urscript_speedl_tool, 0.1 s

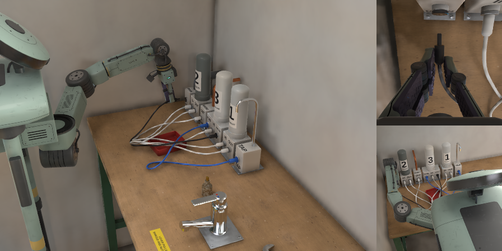R -74 876 1724, 17 98 6, 38 0 -93, 13. Base. Camera 949, 0 51 86, 100 -1 0

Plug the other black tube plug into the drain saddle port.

speedl(in_tool([0.029, 0.002, 0.028, 0.00, 0.00, 0.00]), a=5)
rq_move(255)
set_base([0.000, 0.000, 0.00])
